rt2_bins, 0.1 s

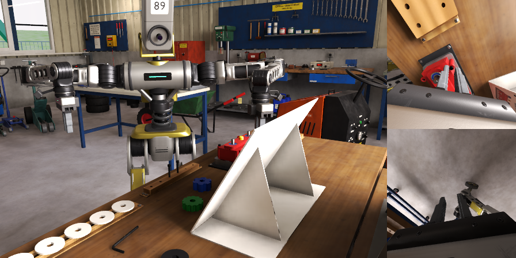R 330 -330 132, 1 0 -100, -89 -45 -1, 28. L 367 377 91, 0 0 -100, 99 17 0, 15. Base. Camera 1502 28 412, -96 8 -25, 9 100 -2

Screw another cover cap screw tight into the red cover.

0 128 128 128 128 128 128 191 133 118 140 128 128 134 200 128 128 128
